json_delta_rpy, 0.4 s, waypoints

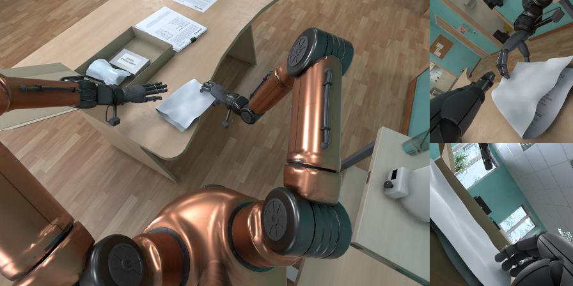R 559 -125 755, 55 37 -75, 63 42 66, 52, tips 13 6 104, 18 70 106, 3 70 105, -11 71 102. L 520 97 822, 9 -19 -98, -40 89 -21, 25, tips 47 -87 63, 22 -121 82, 3 -129 85, -15 -123 81. Camera 41 -16 1400, 43 -12 -90, -26 -97 0

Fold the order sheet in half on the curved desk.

{"right": {"position": {"x": 0.9, "y": 0.3, "z": -3.2}, "rotation": {"roll": -7.2, "pitch": 10.4, "yaw": -0.6}, "grip": 0.02, "thumb": {"thumb_x": 2.1, "thumb_y": 32.9, "thumb_z": -6.0}, "index": {"index_x": -1.0, "index_y": -21.1, "index_z": -3.7}, "middle": {"middle_x": 0.0, "middle_y": -13.6, "middle_z": -2.1}, "ring": {"ring_x": 0.0, "ring_y": -11.8, "ring_z": 0.0}}, "left": {"position": {"x": 0.0, "y": -0.1, "z": 0.0}, "thumb": {"thumb_x": -0.3, "thumb_y": 0.1, "thumb_z": 0.5}, "middle": {"middle_x": 0.0, "middle_y": 0.1, "middle_z": 0.1}, "ring": {"ring_x": 0.0, "ring_y": -0.8, "ring_z": -0.6}}}
